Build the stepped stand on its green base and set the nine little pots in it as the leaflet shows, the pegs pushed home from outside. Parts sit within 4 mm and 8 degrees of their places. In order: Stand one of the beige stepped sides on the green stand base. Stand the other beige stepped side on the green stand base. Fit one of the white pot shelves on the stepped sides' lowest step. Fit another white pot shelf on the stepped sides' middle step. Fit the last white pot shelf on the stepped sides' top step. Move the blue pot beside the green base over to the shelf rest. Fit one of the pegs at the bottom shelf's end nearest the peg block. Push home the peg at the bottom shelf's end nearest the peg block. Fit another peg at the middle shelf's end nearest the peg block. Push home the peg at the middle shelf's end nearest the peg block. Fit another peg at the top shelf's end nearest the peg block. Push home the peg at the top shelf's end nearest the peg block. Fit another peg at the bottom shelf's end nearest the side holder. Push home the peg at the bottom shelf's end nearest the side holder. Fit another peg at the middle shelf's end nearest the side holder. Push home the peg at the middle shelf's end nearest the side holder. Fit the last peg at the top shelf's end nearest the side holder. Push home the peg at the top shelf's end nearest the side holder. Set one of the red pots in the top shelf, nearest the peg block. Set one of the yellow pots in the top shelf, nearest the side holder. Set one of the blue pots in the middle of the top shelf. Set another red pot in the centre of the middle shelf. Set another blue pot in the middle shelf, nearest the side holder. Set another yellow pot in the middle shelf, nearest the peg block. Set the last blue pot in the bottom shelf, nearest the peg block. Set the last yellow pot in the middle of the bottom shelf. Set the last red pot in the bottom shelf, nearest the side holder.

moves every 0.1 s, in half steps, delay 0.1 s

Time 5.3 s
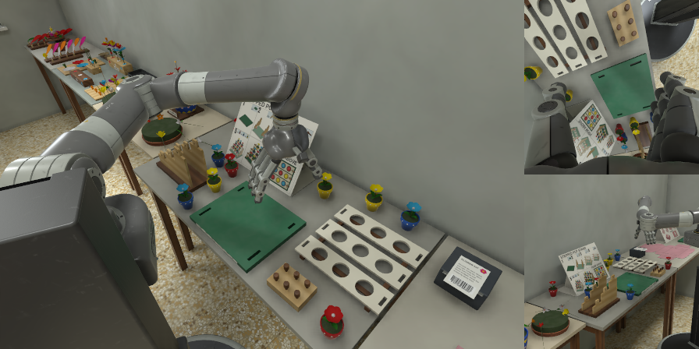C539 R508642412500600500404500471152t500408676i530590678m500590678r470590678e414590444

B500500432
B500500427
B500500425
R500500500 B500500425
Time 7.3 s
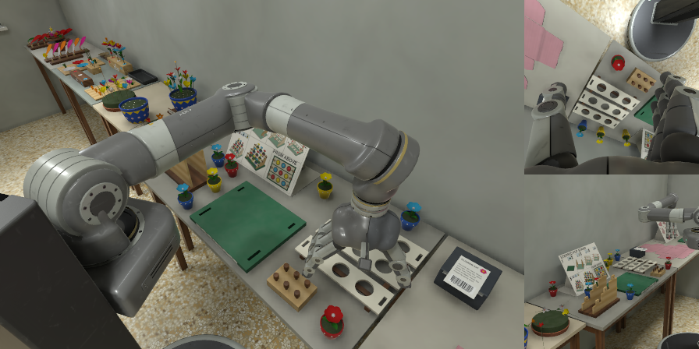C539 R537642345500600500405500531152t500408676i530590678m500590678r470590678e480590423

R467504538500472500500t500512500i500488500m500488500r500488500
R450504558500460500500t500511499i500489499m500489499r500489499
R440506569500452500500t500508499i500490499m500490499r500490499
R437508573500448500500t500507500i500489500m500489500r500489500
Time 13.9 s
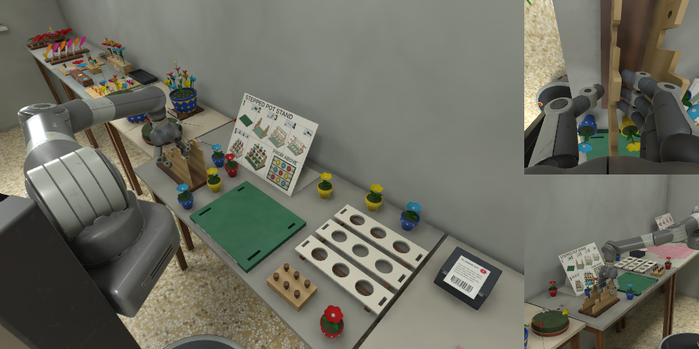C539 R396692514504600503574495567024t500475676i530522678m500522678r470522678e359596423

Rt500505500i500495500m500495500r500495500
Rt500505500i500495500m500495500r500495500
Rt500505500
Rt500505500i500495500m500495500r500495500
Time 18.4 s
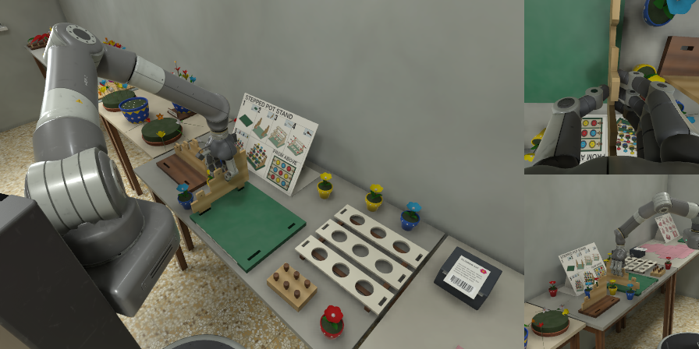C539 R453686478496600504433495574003t500486675i530513677m500513677r470513677e388557435

R502522499
R500520500
R500518500e499518504
R500512500
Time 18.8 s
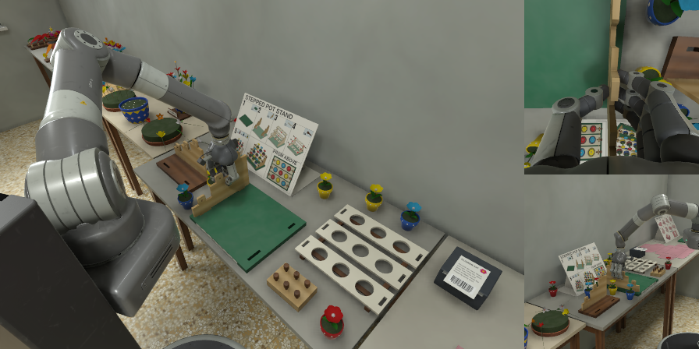C539 R453691478496600504433494574003t500486675i530513677m500513677r470513677e390560436

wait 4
Rt500508496i500495498m500495498r500495498
Rt500501500i500499500m500499500r500499500
Rt500498500i500501500m500501500r500501500
Rt500497500i500503500m500503500r500503500
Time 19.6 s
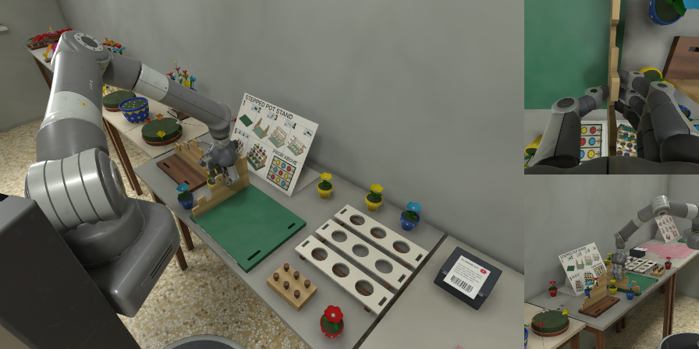C539 R453692478496600504433494574005t500485675i530513678m500513678r470513678e390561436

Rt500497500i500504500m500504500r500504500
Rt500492500i500509500m500509500r500509500
Rt500489500i500511500m500511500r500511500
hold
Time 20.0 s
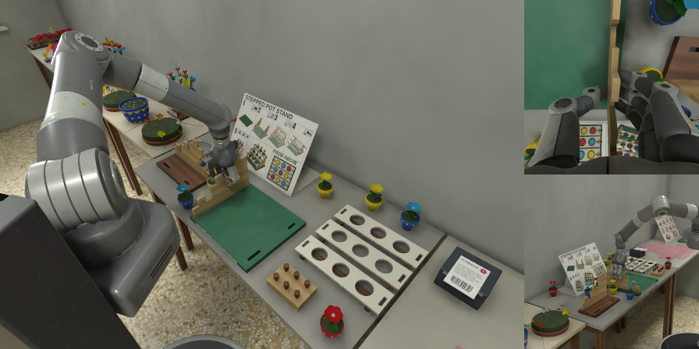C539 R453693478496600504433494574016t500480675i530519678m500519678r470519678e390561436

hold
hold
R500486500
R500462500
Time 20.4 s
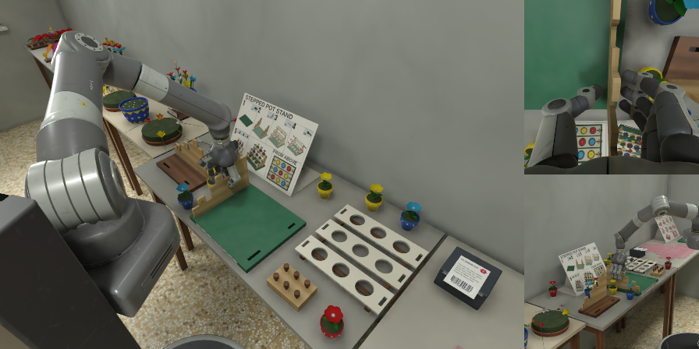C539 R453692478496600504433494574031t500472675i530526678m500526678r470526678e390561436

R500444500
R500434500e489460482
R497424505500506500500e483456478
R487414514498512501500e480456474
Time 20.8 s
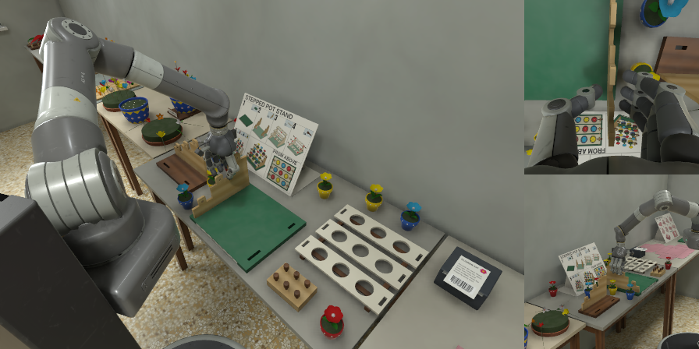C539 R453679478496600505433494574031t500472675i530526678m500526678r470526678e388554433

R476418527498524501500e470472475
R462438544498540501500e460500482
R451462557496550501500
R448484560496554499500
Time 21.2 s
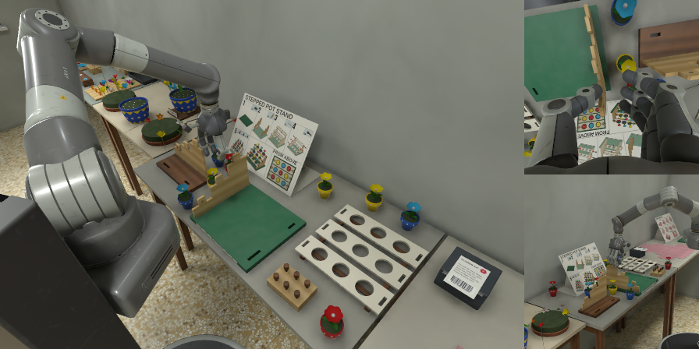C539 R447663486497600505452494588031t500472675i530526678m500526678r470526678e382548428

R448494560498556499500
R448494560500554500500e467548501
R448494558500554500500e471550502
R450496558500554500500e480548503
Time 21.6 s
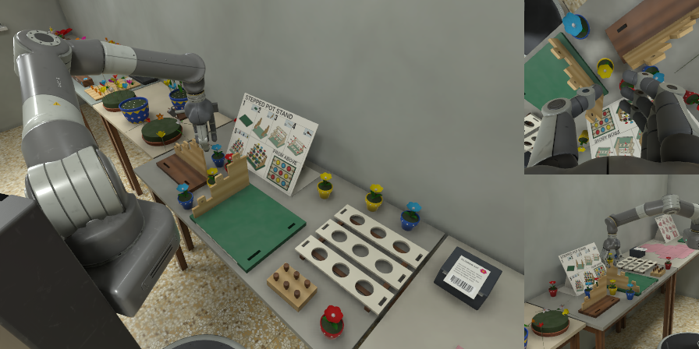C539 R435661499499600503493497600031t500472675i530526678m500526678r470526678e374557428

R450496560502554499500e487544504
R450496560502554499500e491548507
R450500558502554499500
R450506560502554501500
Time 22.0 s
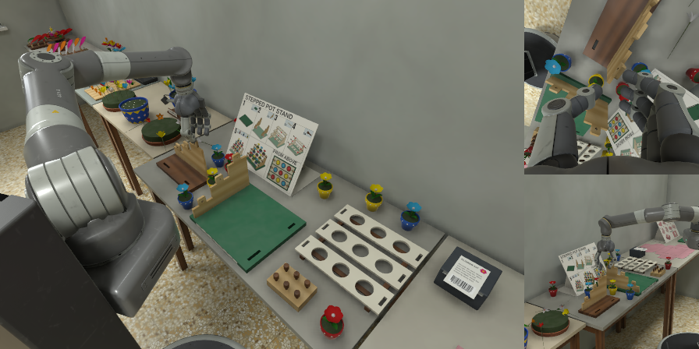C539 R424660512502600503534497594031t500472675i530526678m500526678r470526678e370568429

R452514559504552501500
R453526557504550499500
R460538544502542501500
R476548527502526501500e513548509
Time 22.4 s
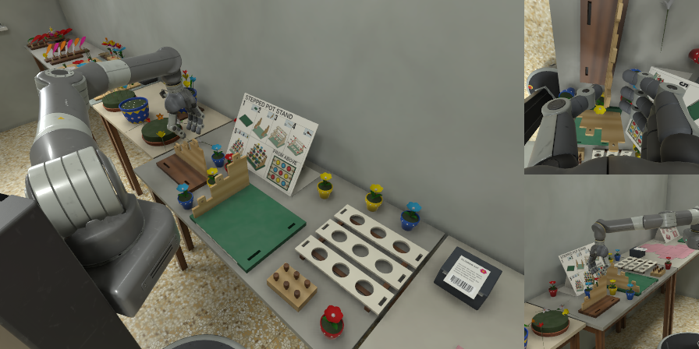C539 R413664525504600503568495574031t500472675i530526678m500526678r470526678e373579432

R491540511502512501500
R499518502
hold
hold
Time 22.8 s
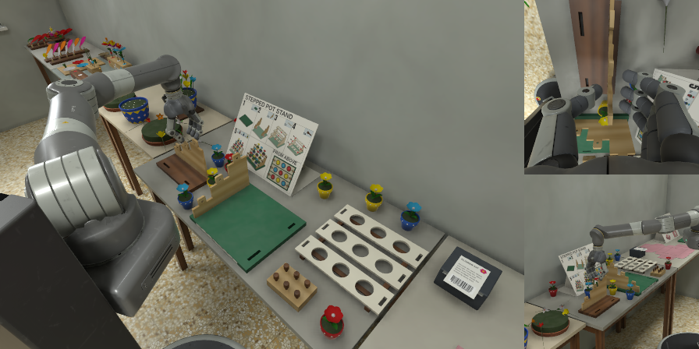C539 R411671527504600503574495567031t500472675i530526678m500526678r470526678e375586434

hold
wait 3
R502498499
hold
hold
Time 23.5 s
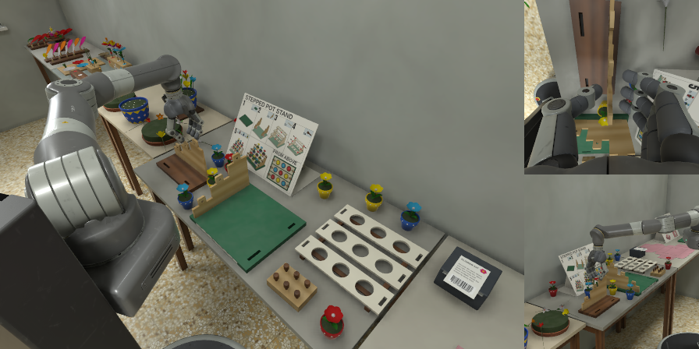C539 R411671527503600503574495567031t500472675i530526678m500526678r470526678e375586433

R502500499
hold
R500504500
R500520500
R502538499
R501550502
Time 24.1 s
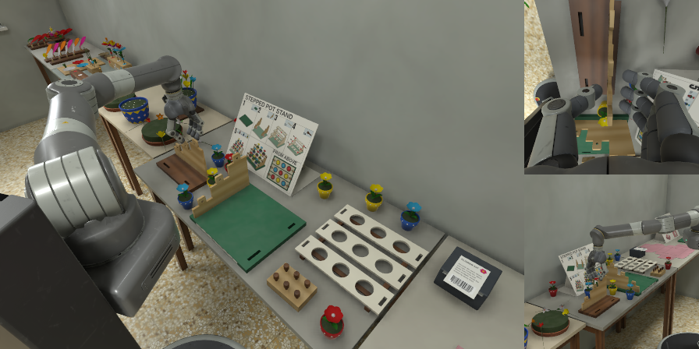C539 R411673527504600503574495567031t500472675i530526678m500526678r470526678e375587434

R498556501
R499558498
R500554500e509536502
R500544500e506532498
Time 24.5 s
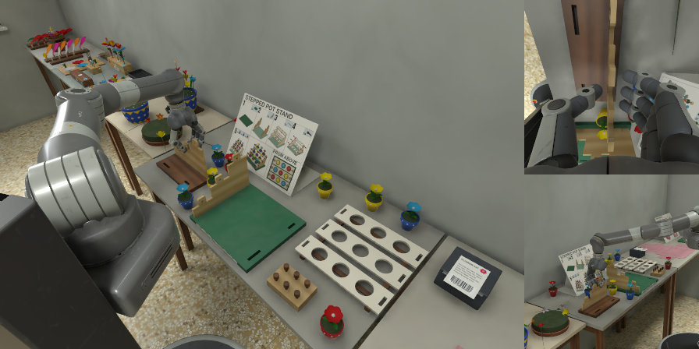C539 R411685527504600503574495567031t500472675i530526678m500526678r470526678e377593434

R502532499
R500514500
hold
hold
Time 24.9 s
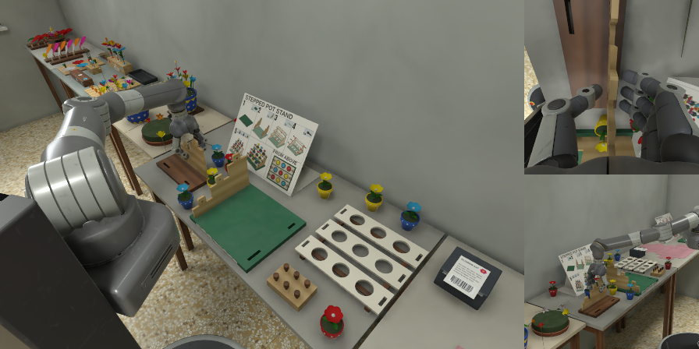C539 R411692528504600503574495567031t500472675i530526678m500526678r470526678e379598434

hold
R500500500
Rt500503500i500497500m500497500r500497500
Rt500504500i500496500m500496500r500496500
hold
Rt500504500i500496500m500496500r500496500
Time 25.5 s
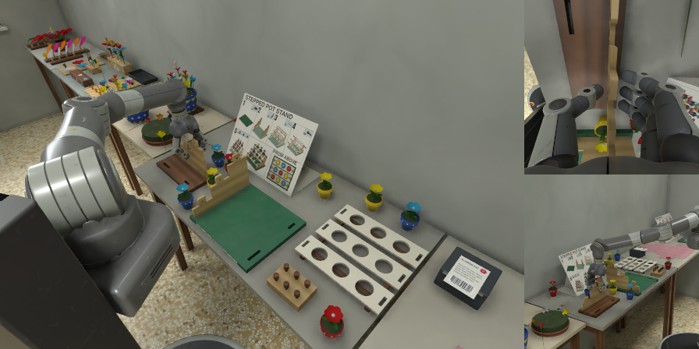C539 R411692528504600503574495567026t500474675i530524678m500524678r470524678e379598434

Rt500504500i500496500m500496500r500496500
Ri500496500m500496500r500496500
Rt500504500i500496500m500496500r500496500
Ri500496500m500496500r500496500
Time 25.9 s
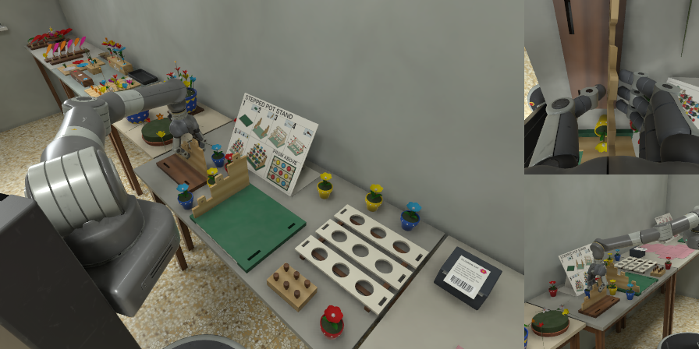C539 R411692528504600503574495567018t500478675i530519678m500519678r470519678e379598434

Rt500504500i500496500m500496500r500496500
Ri500496500m500496500r500496500
Rt500504500i500496500m500496500r500496500
Ri500496500m500496500r500496500
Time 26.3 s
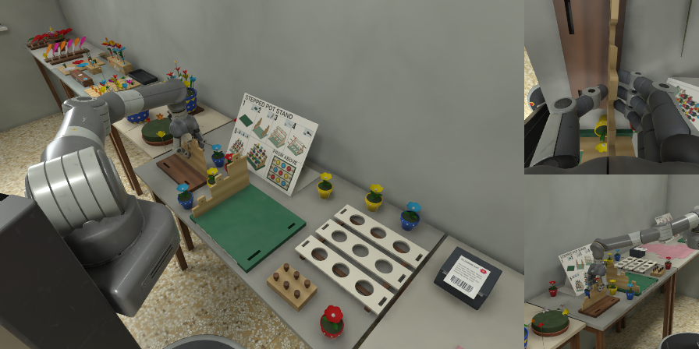C539 R411692528504600503574495567010t500482675i530515678m500515678r470515678e379598434

Rt500504500i500496500m500496500r500496500
Rt500499500i500496500m500496500r500499500
Rt500505498i500498499m500498499r500498499
Rt500513494i500495497m500495497r500495497
Rt500519491i500492496m500492496r500492496
R500496500t500518492
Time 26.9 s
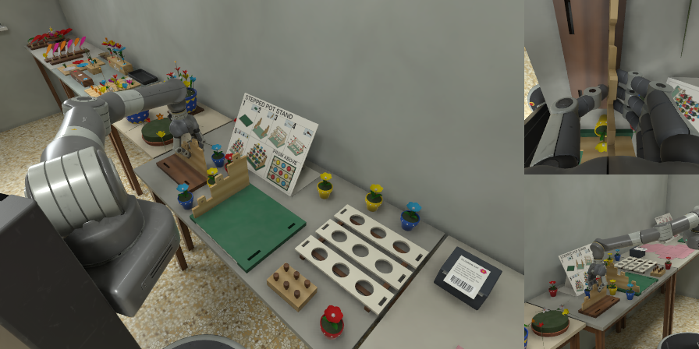C539 R411692528504600503574495567005t500484675i530512678m500512678r470512678e379598434

R500490500r500492497
R500478500
R501468498t500516493
R507450494500496500500
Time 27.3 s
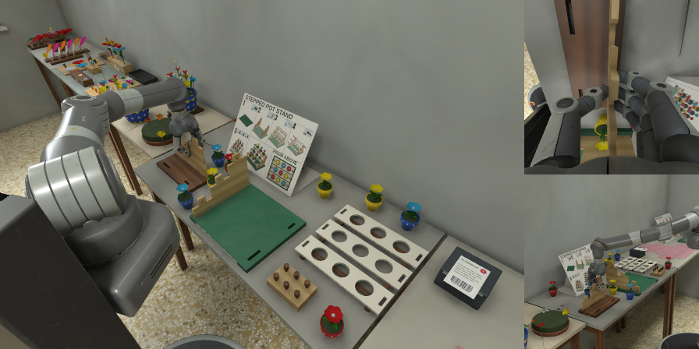C539 R411690528503600503574495567003t500485675i530512677m500512677r470512677e378597434

R511434487500494500500
R520418476498490501500e476448490
R530412465498486501500
R538414458498482499500
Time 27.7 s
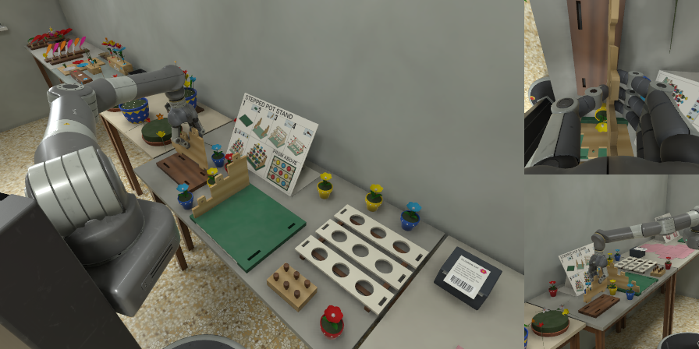C539 R414676524503600504570495571003t500485675i530512677m500512677r470512677e374587433

R543418453498478499500
R548422449498476501500e487434483
R551426444498476501500
R552428442498474499500
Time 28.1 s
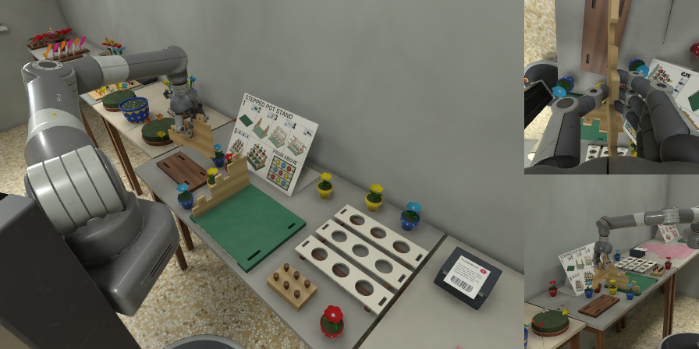C539 R423658514502600504558495581003t500485675i530512677m500512677r470512677e369572429

R552430442498472499500
R557440436498472501500e513432486
R562450433498472501500e515438486
R568470429498468499500
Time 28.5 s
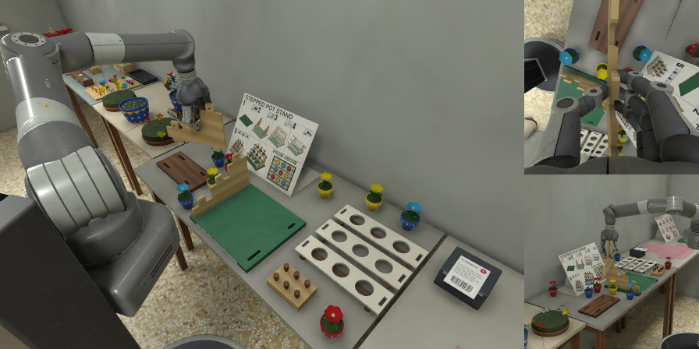C539 R434643501501600505540495591003t500485675i530512677m500512677r470512677e370555425

R568490425498466499500
R570510424498466499500e531460498
R568522425498466501500e534470503
R565532428498468501500
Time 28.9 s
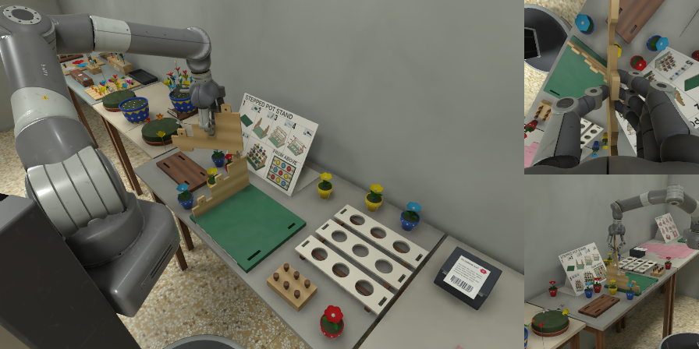C539 R449641485500600504516496599003t500485675i530512677m500512677r470512677e375544423

R564540430498470499500
R560546431499470498500
R560550431500470500500e548494518
R560550433500470500500
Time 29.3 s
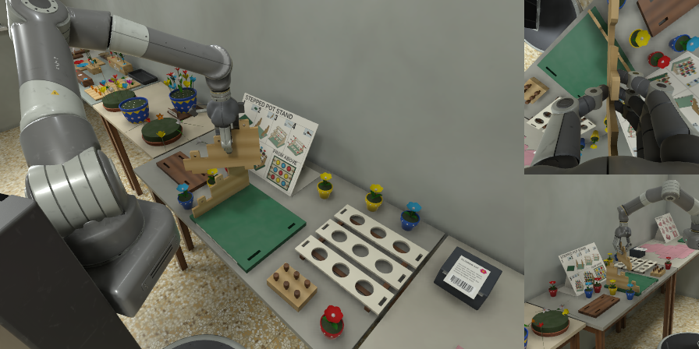C539 R463650469499600504491496600003t500485675i530512677m500512677r470512677e385538425

R560552433499470498500
R558550434500470500500e564500520
R558550434500470500500e570506520
R560552433500472500500e576510520
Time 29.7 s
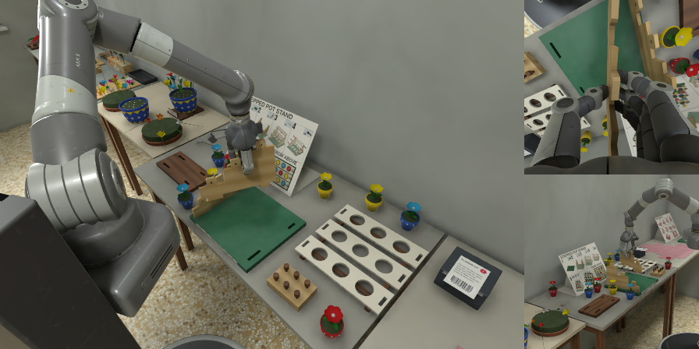C539 R477662454498600504468496595003t500485675i530512677m500512677r470512677e399538429

R560550433500472500500e580510517
R560550433502470499500e583512514
R557550436501470498500
R549542445499476498500
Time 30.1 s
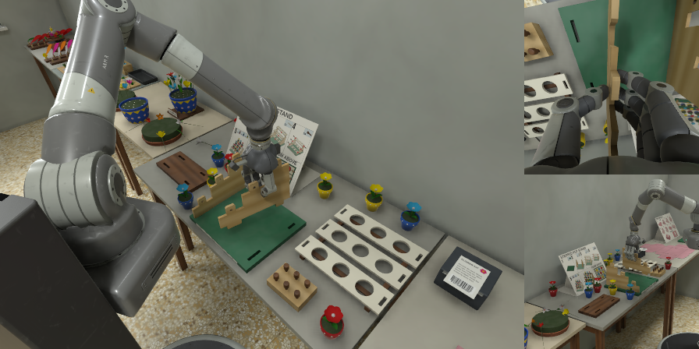C539 R490674439497600504448495585003t500485675i530512677m500512677r470512677e417541433

R540536456500480500500
R530532465502484499500
R522526473502488499500
R513512486
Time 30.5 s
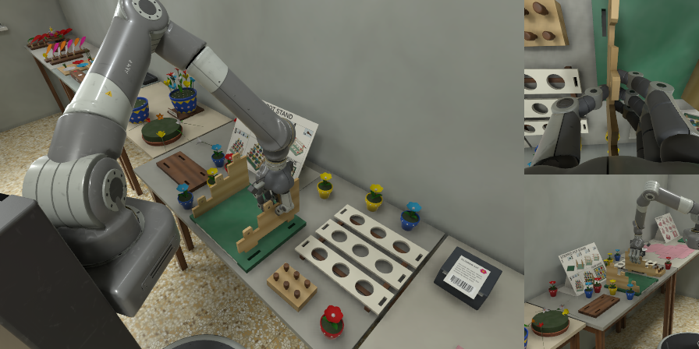C539 R499683429496600504434495575003t500485675i530512677m500512677r470512677e432544434

R503502497
hold
hold
hold
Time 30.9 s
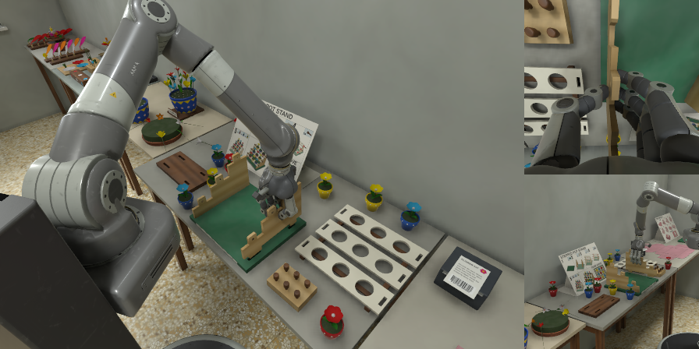C539 R501685427496600504432494574003t500485675i530512677m500512677r470512677e435545434

R500506500501500502500
R500514500503502503500
R499516498503502503500e515514502
R499516498503500503500e511514503
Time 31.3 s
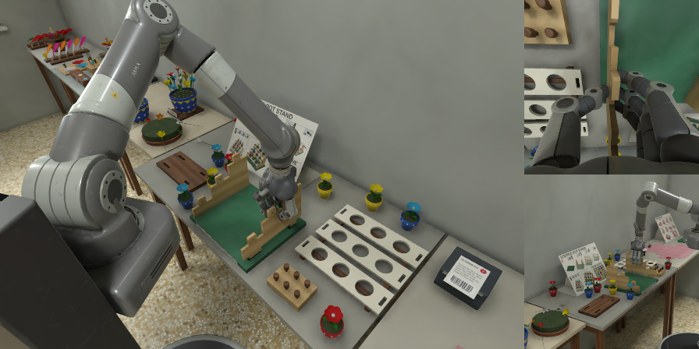C539 R501686427495600505433493574003t500485675i530512677m500512677r470512677e437546434

R498518501
R500518500
R500516500
R500514500
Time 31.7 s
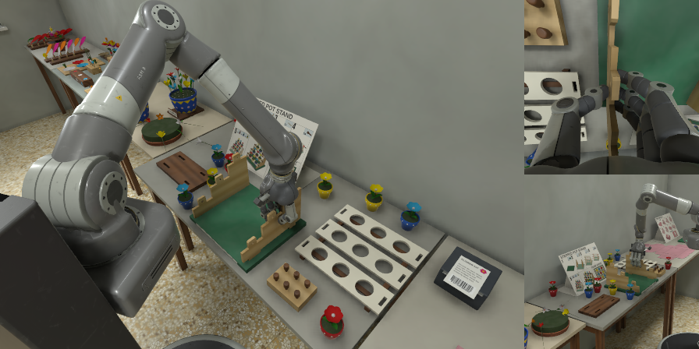C539 R501690427494600506433491574003t500485675i530512677m500512677r470512677e439549435

hold
hold
R500500500
hold
hold
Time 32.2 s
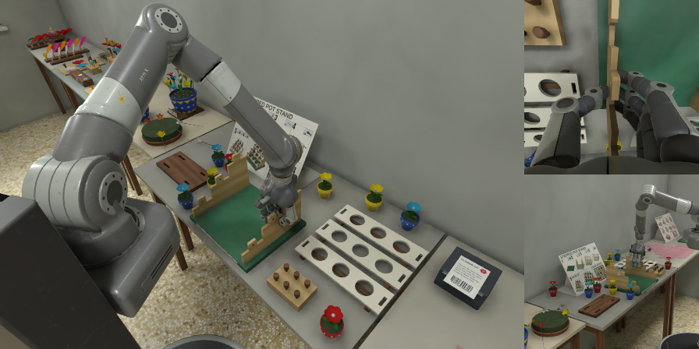C539 R501692427494600506433491574004t500485675i530512677m500512677r470512677e439550435

Rt500508497i500495498m500495498r500496498
Rt500499500i500499500m500499500r500499500
Rt500498500i500502500m500502500r500502500
R500502500t500497500i500503500m500503500r500503500
Rt500497500i500504500m500504500r500504500
Rt500492500i500509500m500509500r500509500
Rt500484500i500517500m500517500r500516500
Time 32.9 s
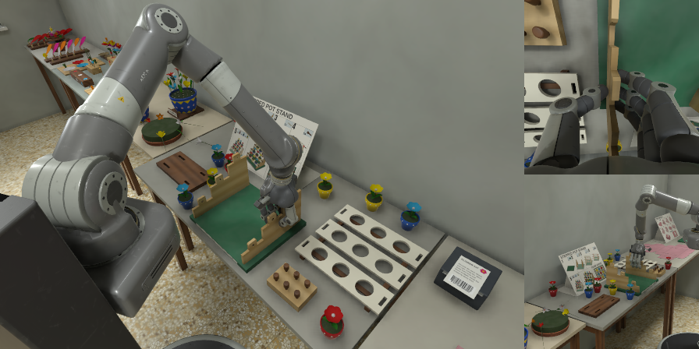C539 R501692427494600506433491574010t500482675i530515678m500515678r470515677e440551435

Rt500476500i500523500m500519500r500523500
Rt500472501i500525501m500521501r500526501
Rt500474501i500524501m500524501r500524501
Rt500482500i500518500m500520500r500518500
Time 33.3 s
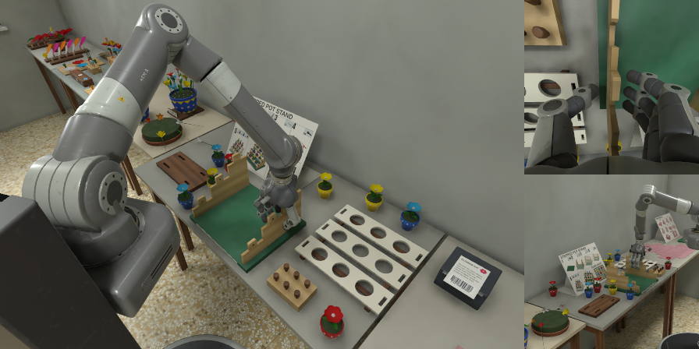C539 R501692427494600506433491574050t500461676i530537678m500534678r470537678e440551435

hold
hold
hold
R500486500m500501500
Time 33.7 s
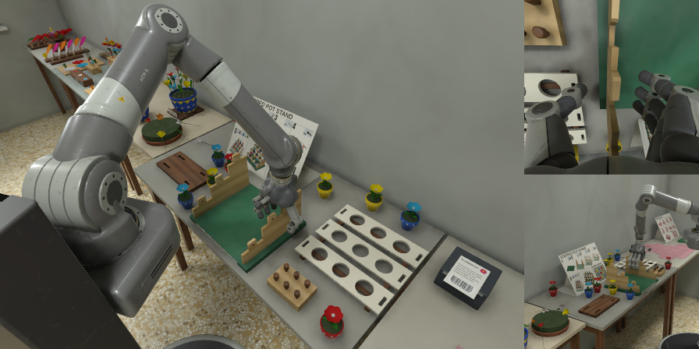C539 R501692427494600506433491574086t500444676i530554678m500553678r470554678e440551435

R500462500
R500442500
R499432498e475454484
R505424495498506501500e472454483
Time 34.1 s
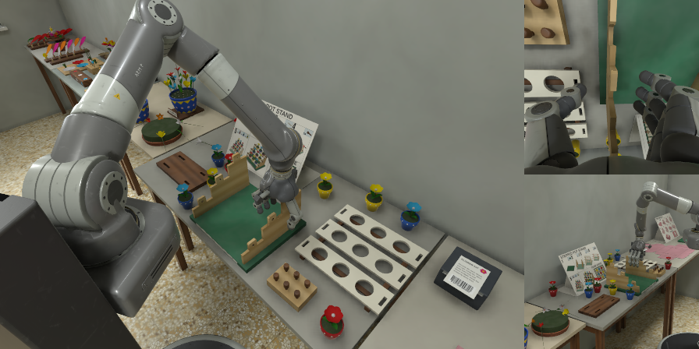C539 R501685427494600507433491574087t500444676i530554678m500554678r470555678e438544433

R514412490498514501500e475448476
R520410484498520501500e480452474
R525422478496524501500e488466480
R534452472496534501500e504490493
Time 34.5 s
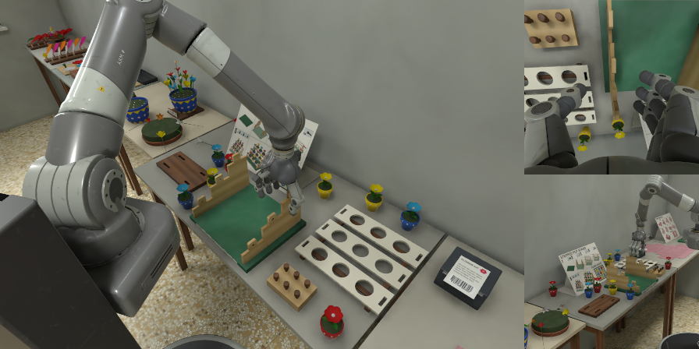C539 R503666425495600507440492580087t500443676i530554678m500554678r470555678e432533428

R544486465496544501500e523518508
R553516458494550502500e539542520
R556532455494554502500e548554522
R556544453496554501500e551562521
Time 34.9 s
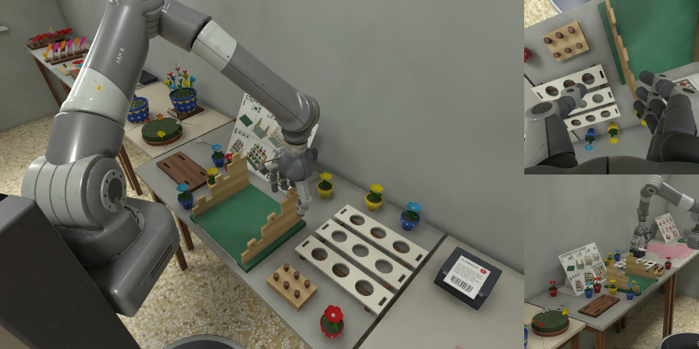C539 R512661417496600505469494595087t500443676i530554678m500554678r470555678e436536429

R554554454496554499500
R554562454496554499500
R552566456498554499500
R554566454497554497500e552580508
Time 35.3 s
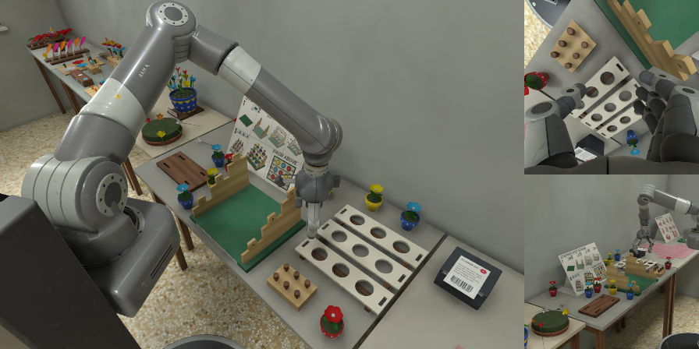C539 R524673407496600503511498599087t500443676i530554678m500554678r470555678e449551433

R554566454497554497500e552580502
R552566456497552497500e551580496
R554566456497552497500e551582490
R548558462499548496500
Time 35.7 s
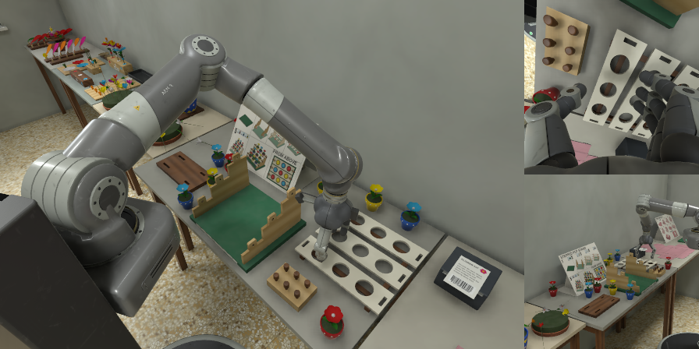C539 R536688396498600501551500586087t500443676i530554678m500554678r470555678e461569433

R537546469499538496500
R522528481499522496500
R509512493499508498500
hold
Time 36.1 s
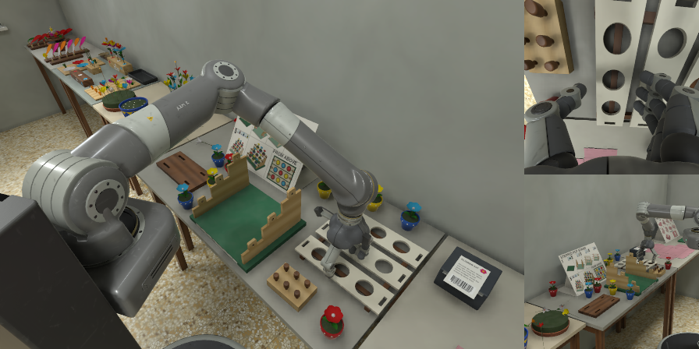C539 R545698389499600500573501568087t500443676i530554678m500554678r470555678e469581430

hold
hold
hold
R501516502
R499534502
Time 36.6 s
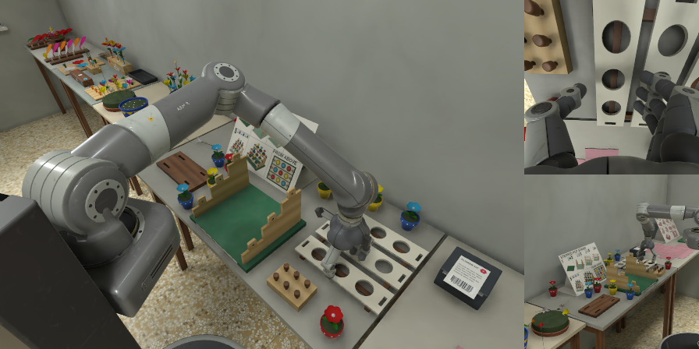C539 R545699389500600500574500568087t500443676i530554678m500554678r470555678e469581430

R498544501500502500500
R499544498
R500536500e503532497
R500526500e496528501
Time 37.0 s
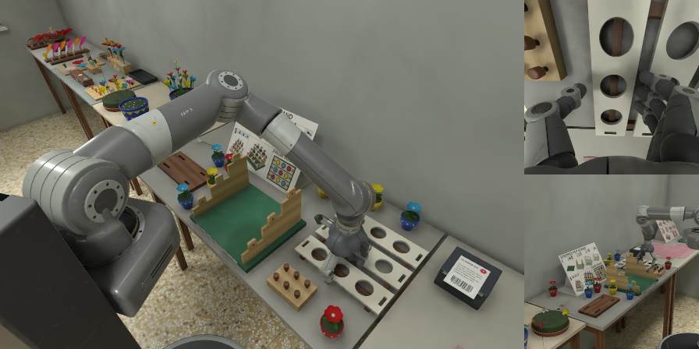C539 R545707389499600500574501567087t500443676i530554678m500554678r470555678e471587429

R500514500e498514501
hold
hold
Rt500505500i500496500m500496500r500496500
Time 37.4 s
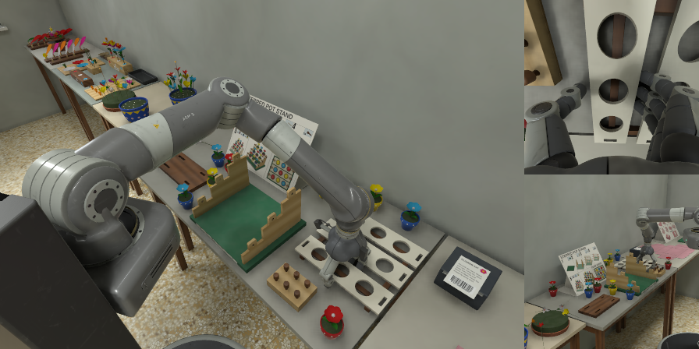C539 R545711389500600500574500567087t500443676i530554678m500554678r470555678e471590429

Rt500512500i500488500m500488500r500488500
Rt500512500i500488500m500488500r500488500
Rt500500501i500501500m500501500r500501500
Rt500508500i500499500m500499500r500499500
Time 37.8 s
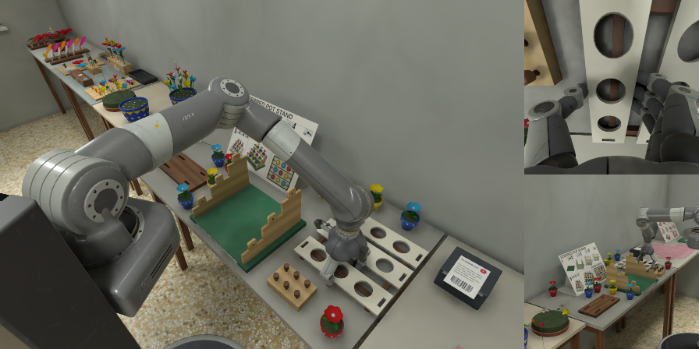C539 R545711389500600500574500567076t500448676i530547678m500547678r470548678e471590429

Rt500518497i500495499m500495499r500495499
Rt500525496i500489499m500489499r500489499
R501496502t500522496m500488499
R500490500t500524495i500485498m500484498r500485498
